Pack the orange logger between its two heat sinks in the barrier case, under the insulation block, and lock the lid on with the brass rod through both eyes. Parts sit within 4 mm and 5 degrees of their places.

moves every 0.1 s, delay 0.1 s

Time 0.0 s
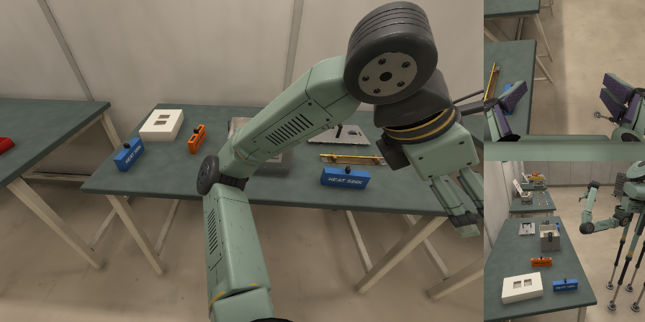C540 R576557300569572495487506401120e487585333

hold
B504503500
B515510500
B529519500
B539526499
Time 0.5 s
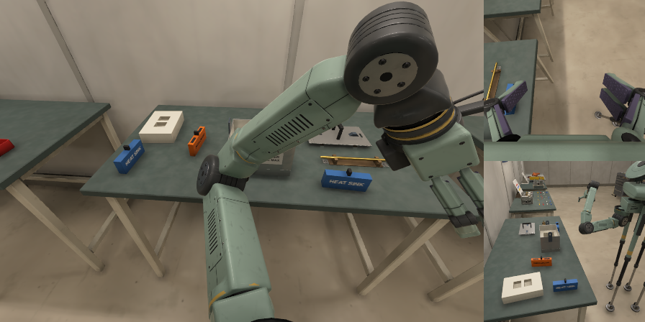C540 R576557300569572496487506401120e488585332

B539526499
B530521499
B515511500
hold
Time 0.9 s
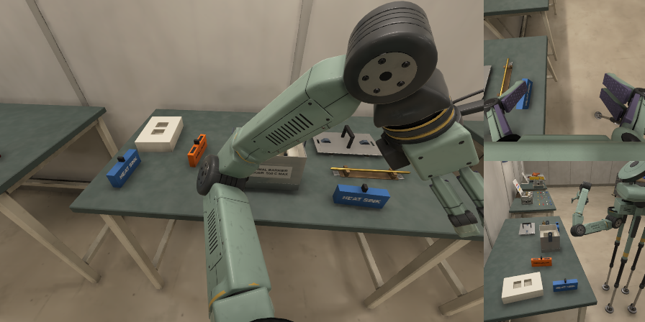C540 R576557300569572495487506401120e488584331

hold
hold
hold
hold
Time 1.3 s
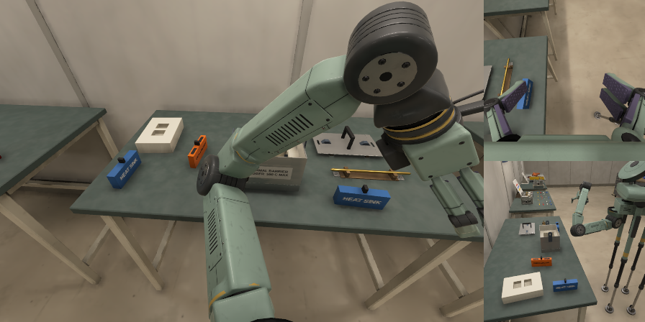C540 R576557300569572495487506401120e487585333

hold
R501502503500497500460e495498499
R502505507499494501460e487494497
R503509512498489502460e480488496
R505512516497485503460e483488496
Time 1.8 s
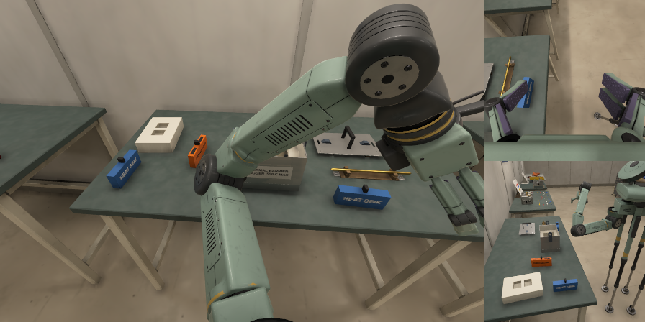C540 R576558301569573498491505401115e485584333

R506515520497482503460
R506515521497481503460
R506515521497481502460
R506514520497481502460
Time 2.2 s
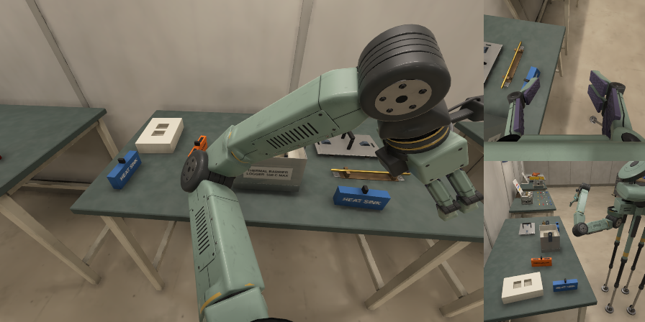C540 R579565310564576512518501402076e479579331

R506515520497481503464
R505515520497481503500
R505515521497481503500
R506515521497481503500
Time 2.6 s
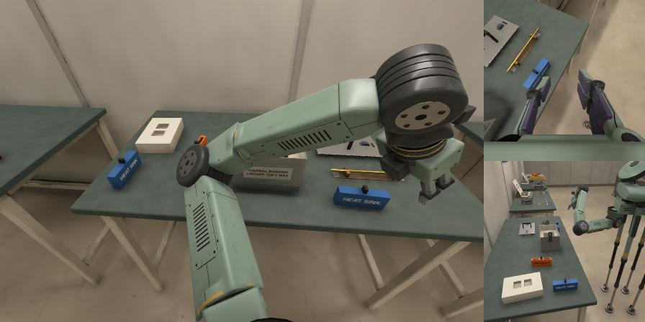C540 R581571317557579523541498409044e479576331

R506515520497482503500e503481498
R506515520497481503500e500476497
R505515521497481503500e503477497
R506514521497481503500
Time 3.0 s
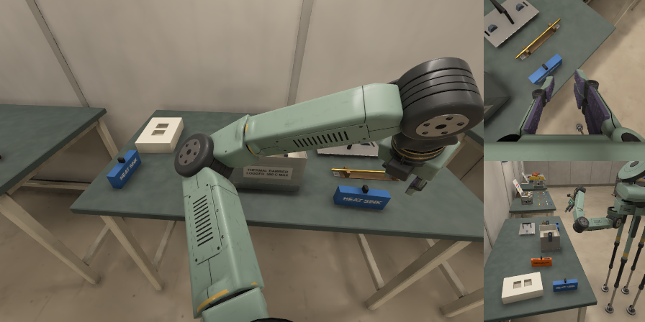C540 R584577326545583533564496423036e480568331

R505515520497481503500
R506515519497481503500
R506515520497481503500e514484500
R506515520497482503500e512477497
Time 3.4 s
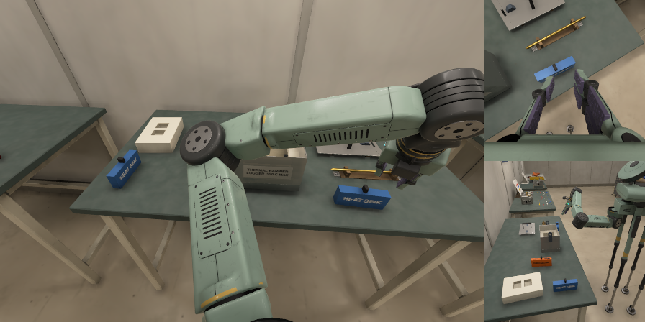C540 R586583335531586540582496444036e485562331

R505515520497481503500
R505517519497481503500
R505521519497482503500
R505524517498484502500
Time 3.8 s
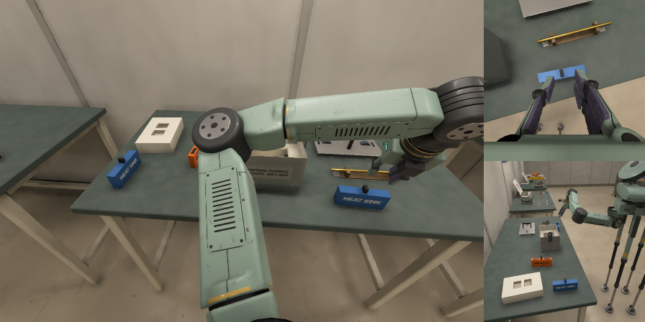C540 R588589343516589542595498468036e492556330

R503523511499489501500
R501519505499495501500
R501511501
hold
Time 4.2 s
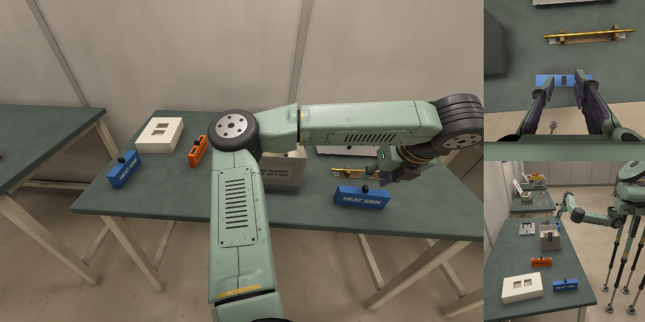C540 R590599348507591542599500484036e497558332

hold
hold
hold
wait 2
R499505500
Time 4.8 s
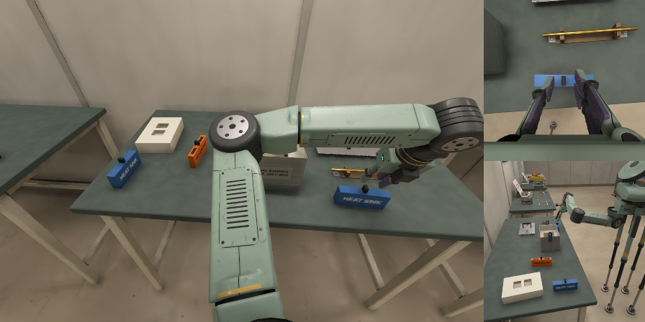C540 R590599348506591542599500484036e497558332

R498511501
R498516501
R499518500
R500516500
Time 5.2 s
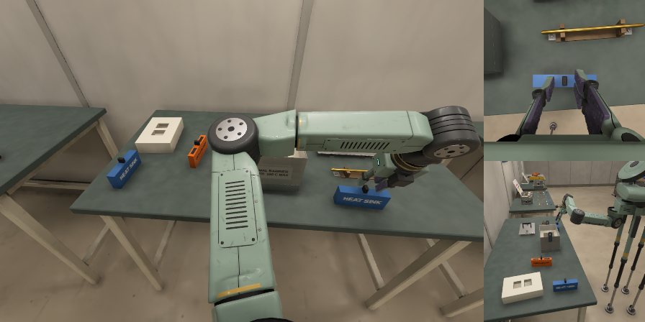C540 R589604348507591542599500484036e496560332

R500513500
R500507500
hold
hold
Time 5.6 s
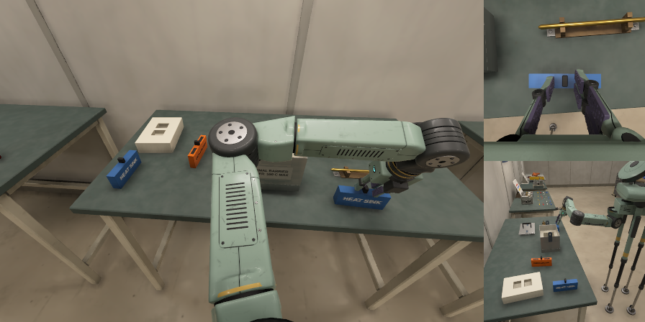C540 R589609348507591542599500484036e496562333

R500500500500501500464
hold
hold
hold
hold
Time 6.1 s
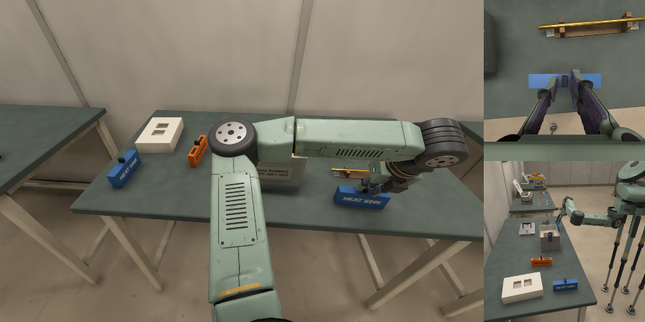C540 R589609348507591542599500483019e496562333

hold
hold
hold
hold
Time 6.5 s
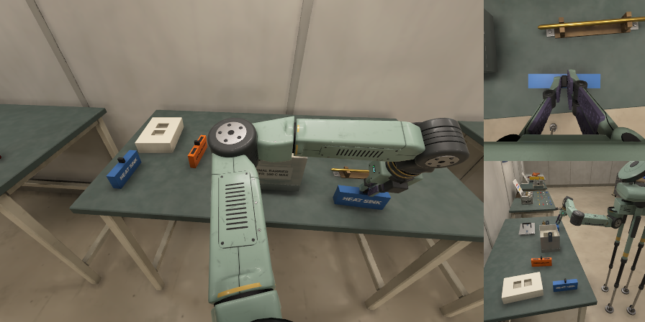C540 R589609348507591542599500483010e496562333

hold
R500491500
R499480500
R496462501
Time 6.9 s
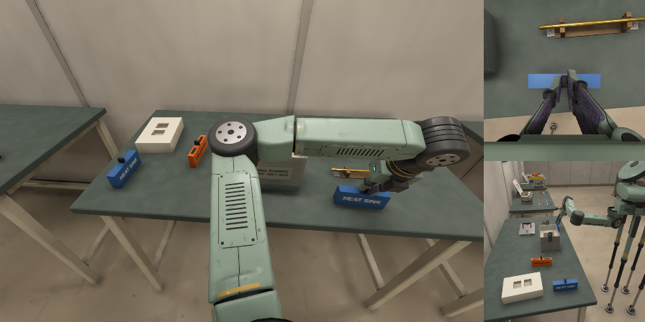C540 R589607348507591541599500483010e496562332

R492448501501499499500
R488440503
R487440504
R483443506e492479491
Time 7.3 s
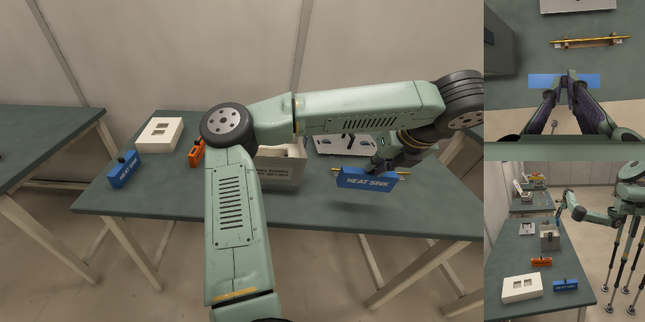C540 R586587349507591541599500484010e494553330

R478446508501499500500
R469452513
R461458518501498500500
R454469521
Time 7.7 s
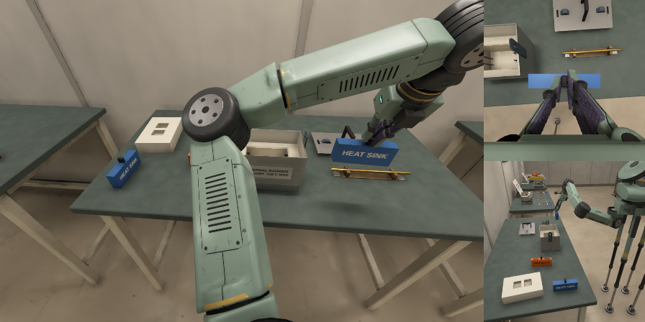C540 R575566353507591542599500485010e489545326

R451478523500498500500
R449484525
R448486525500498500500
R448489525501498501500e465498483
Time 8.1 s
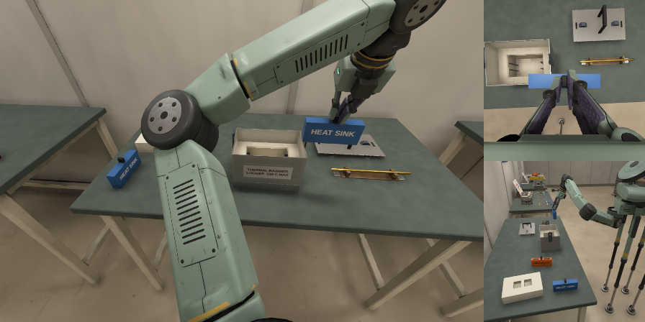C540 R555557363506591541599499487010e475544321

R447491526501498501500e467496481
R450498527501498500500
R452508529500498500500
R460523530
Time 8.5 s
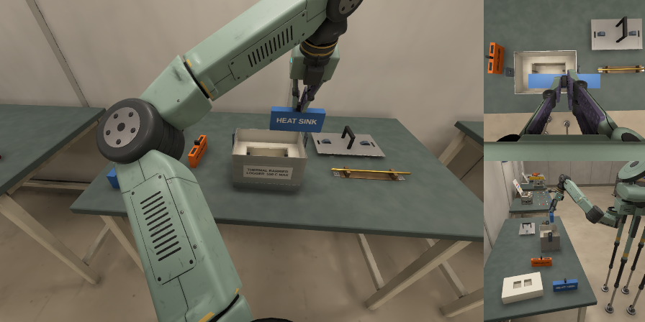C540 R534556374505591542599500490010e462545315

R470535528500499500500
R481544524
R488547521500499501500
R494539515
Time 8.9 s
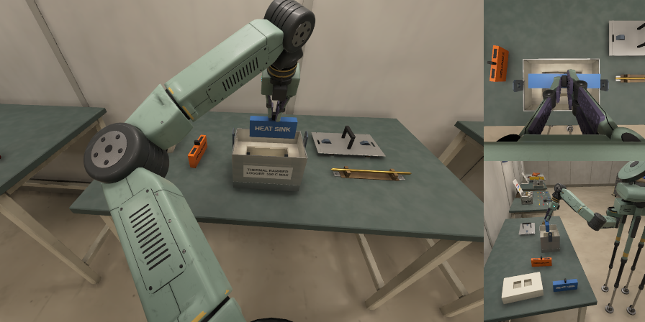C540 R522572386504591542600500491010e454554314

R498524509
R500510503
hold
hold
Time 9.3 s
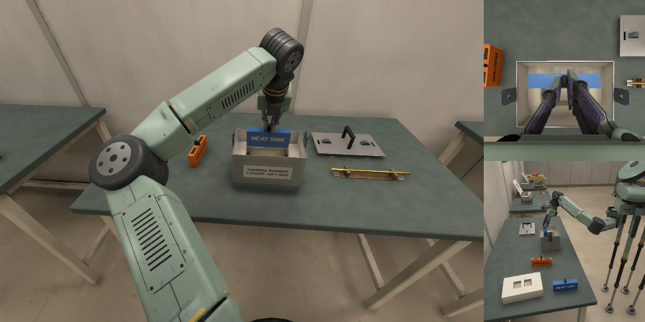C540 R521581389503591542600501491010e452560315

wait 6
R500497499
hold
hold
R500498499
hold
R500499499
R500503499501500499500
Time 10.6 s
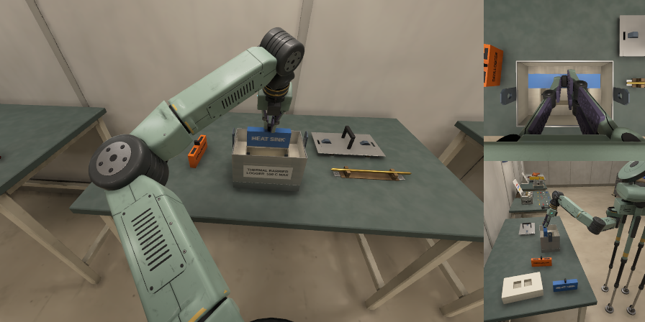C540 R521581389503591542600501491010e452560315

R500507499
R500510499
R500511499
R500512499
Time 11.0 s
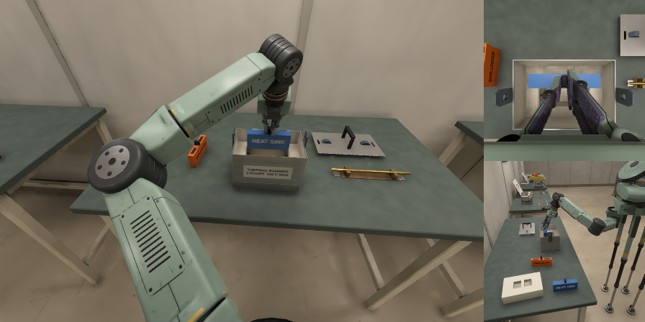C540 R521584389504590542600500491010e451562314

R500513499
R500517499
R500521499
R500522499
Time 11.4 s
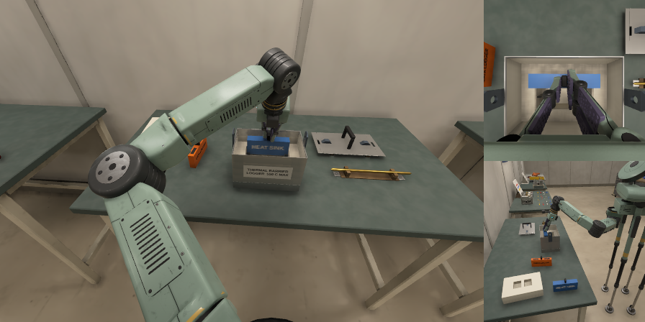C540 R521591389504590542600500491010e449566314

R500520499e498515501
R500514499e499512501
R500509499e499506500
hold
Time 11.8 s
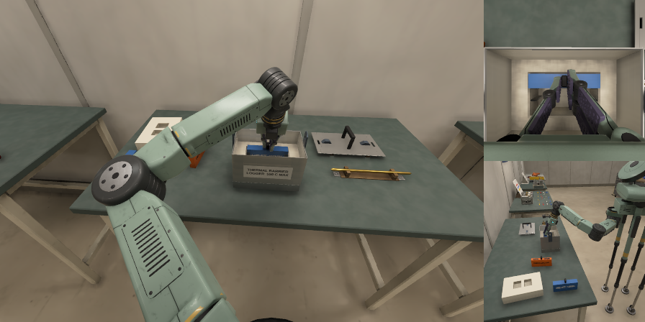C540 R522600389504591542600500491010e448571314

hold
hold
R500500500500500500514
hold
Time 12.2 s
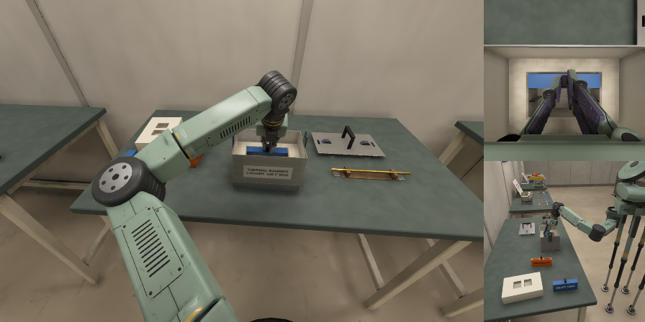C540 R522601389504591542600500491010e448572314

hold
hold
R500499500500500500510
R500492500
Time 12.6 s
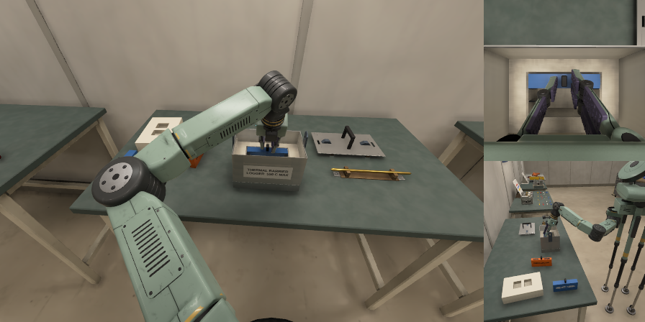C540 R522601389504591542600500491024e448572314

R498484500500499500509
R492473502500495500500
R485465505500490500500
R479466507500485500500
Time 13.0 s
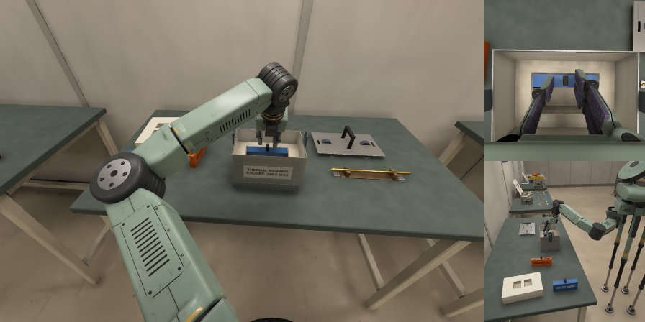C540 R520595389503590543600500494036e449568314

R474471508500482500500
R472474509500481500500
R471475509501481501500
R472479509501481501500
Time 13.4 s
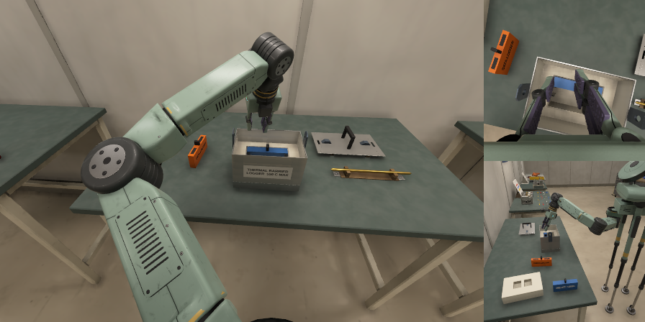C540 R510582393493591542598499518036e450560313

R472485509500481501500
R472492509500481501500
R472499509501481501500
R472507509501481501500
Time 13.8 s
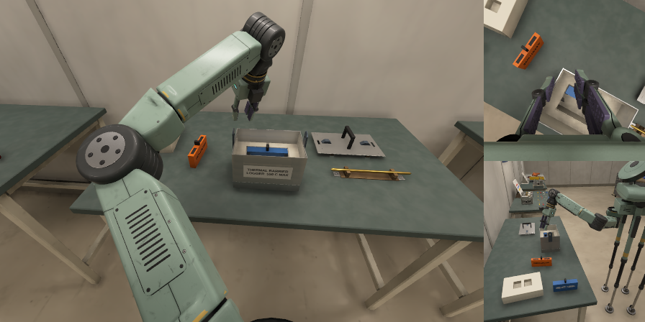C540 R499575396481590538590500543036e452554312

R472513509500481500500e501497500
R472517509500481500500e501495499
R471517508501480501500
R471516508501480501500
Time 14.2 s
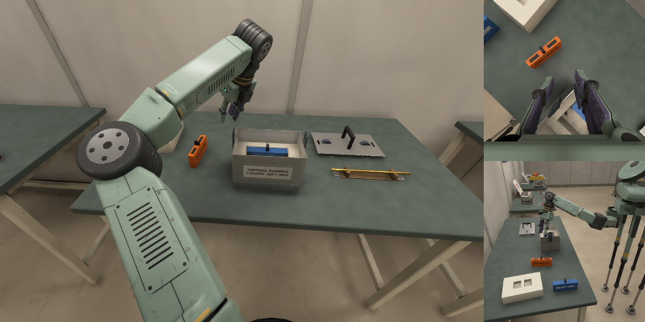C540 R487580400471590532575500566036e452553312

R472515508500481500500
R472515509500481500500
R472515509500481501500
R473515508501482501500
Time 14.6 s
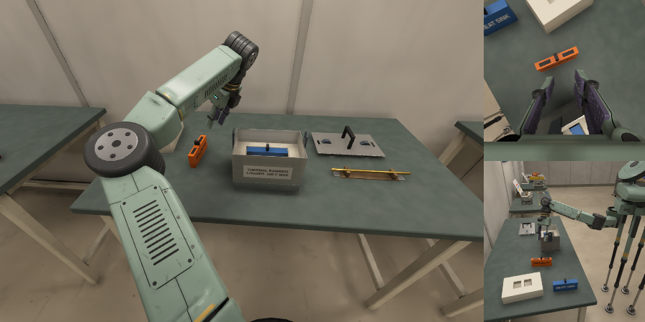C540 R475586404463590523553500585036e454554314

R473515508501482500500
R473517508500482500500
R476519507500483501500
R484521505501489501500
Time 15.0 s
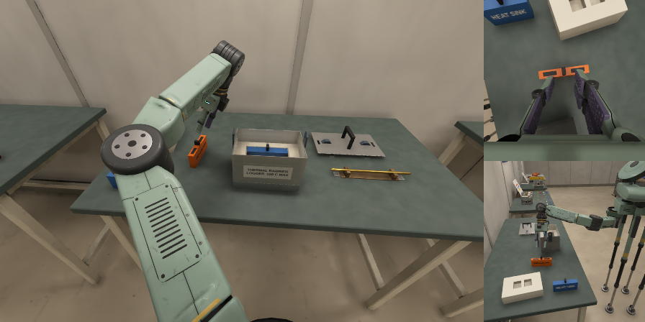C540 R464593407458590513529500596036e457557317

R492519503501495501500
R498511501
R500504500500500500500
hold
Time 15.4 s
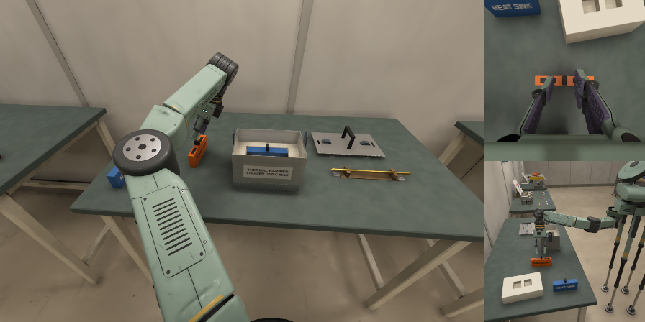C540 R459600409456589509519500598036e458561319

hold
hold
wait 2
R501505500
R501510500
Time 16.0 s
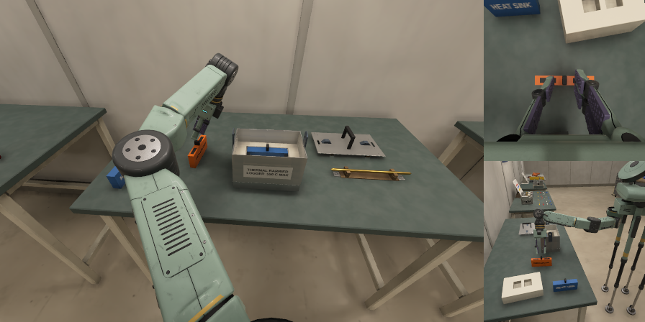C540 R459600408456589509519500598036e458561319

R501516500
R500518500
R500517500
R500513500
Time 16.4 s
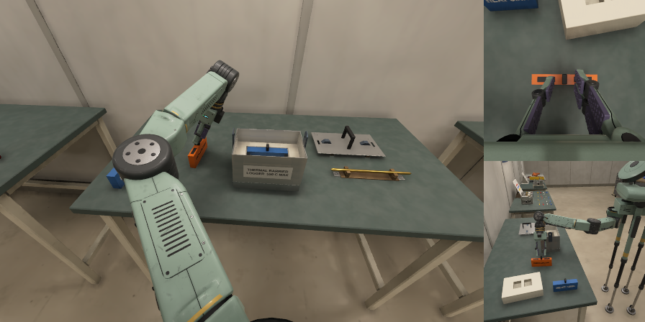C540 R460606408456589508519500598036e457564319

R500507500
hold
hold
R500499500500500500464
hold
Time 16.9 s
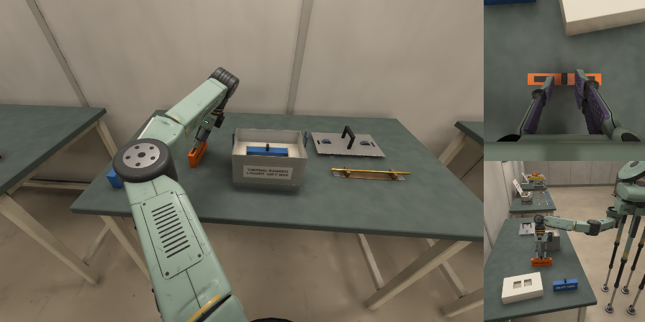C540 R460609408456589509519500598036e456565319

hold
hold
hold
hold
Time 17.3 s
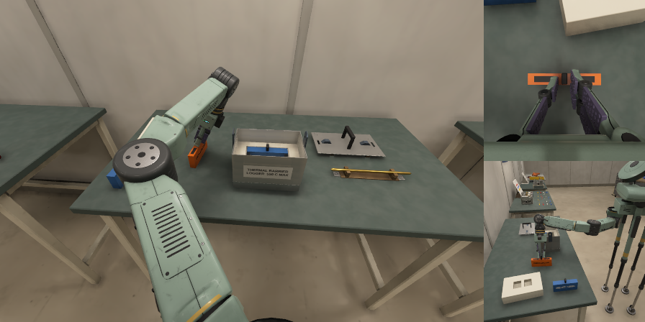C540 R460609408456589509519500598017e456565319

hold
hold
hold
hold
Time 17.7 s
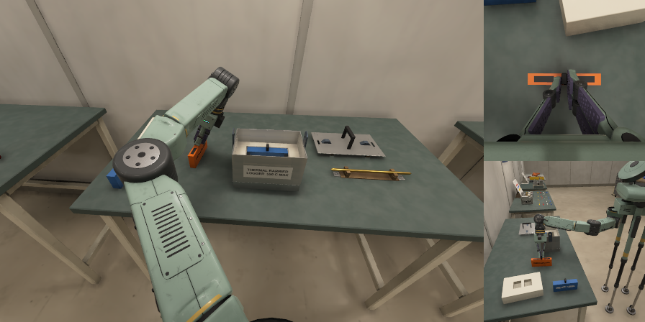C540 R460609408456589509519500598010e456565319

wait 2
R500492499
R501482499500501500500
R506465497500505500500
R512453495500509500500
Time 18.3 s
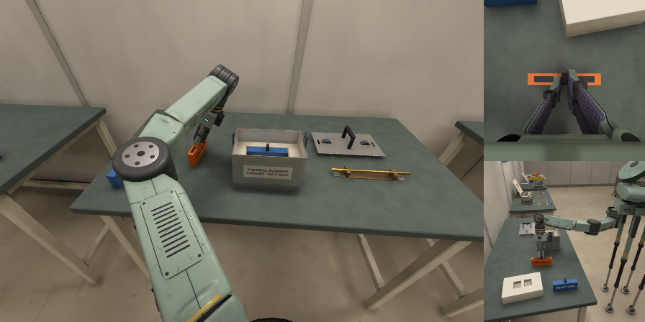C540 R460606408456590509520500598010e456564318

R518447492501512500500
R522448490500515501500
R526455488500517501500
R529462488500519500500
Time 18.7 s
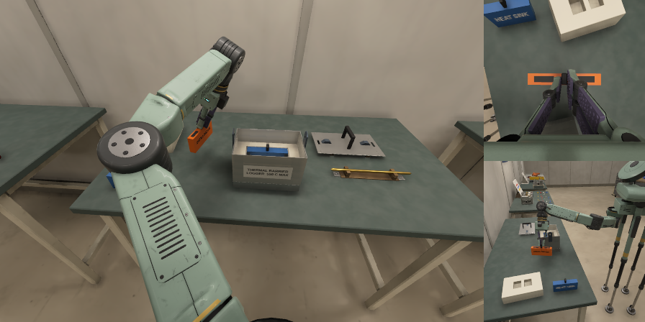C540 R466587405458589516535500594010e456554315

R528470487500519500500
R528472487500520500500
R529473487500520500500
R529473487500520500500e498493495
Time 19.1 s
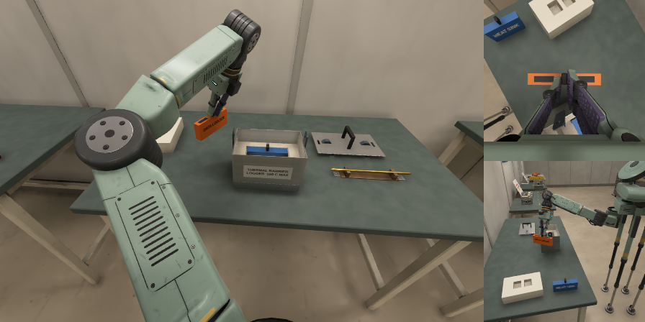C540 R478573400464589527559500580010e454547311

R529474488500519500500e499494496
R529475488500519500500
R528474487500519500500
R529474486500520500500
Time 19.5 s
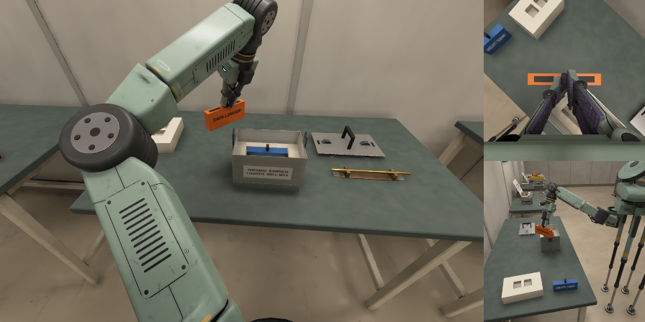C540 R490563395473589536579500561010e454544309

R528475487500520500500
R530478487500520500500
R529483487500520500500
R530490487500520500500
